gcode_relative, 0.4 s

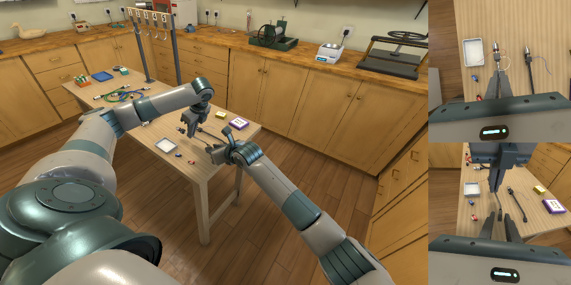R 554 428 869, 27 78 -56, 94 -33 -1, 28. L 567 564 867, -1 32 -95, 100 4 0, 6. Camera 120 57 1422, 57 47 -67, 64 -77 0

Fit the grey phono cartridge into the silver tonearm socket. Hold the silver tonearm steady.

T1 G91 G1 X-4.1 Y-12.2 Z30.2 A0.0 B0.0 C0.0 S38.0
T2 G91 G1 X0.3 Y0.4 Z0.3 A0.0 B0.0 C0.0 S0.0
